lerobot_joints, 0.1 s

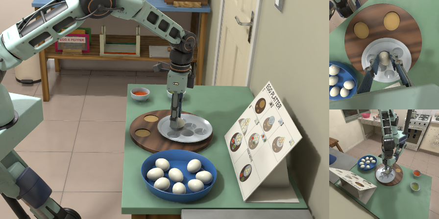R joints -21 51 28 81 -26 56 -126, 479 366 61, -2 0 -100, -2 100 0, 36. Torso joints 261. Camera 764 -946 819, -21 85 -48, 96 26 5
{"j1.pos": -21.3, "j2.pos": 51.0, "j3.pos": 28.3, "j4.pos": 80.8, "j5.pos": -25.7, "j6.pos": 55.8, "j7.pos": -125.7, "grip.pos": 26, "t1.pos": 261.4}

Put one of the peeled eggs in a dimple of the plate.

{"j1.pos": -21.4, "j2.pos": 51.6, "j3.pos": 28.0, "j4.pos": 81.0, "j5.pos": -26.1, "j6.pos": 54.9, "j7.pos": -125.5, "grip.pos": 25, "t1.pos": 261.5}
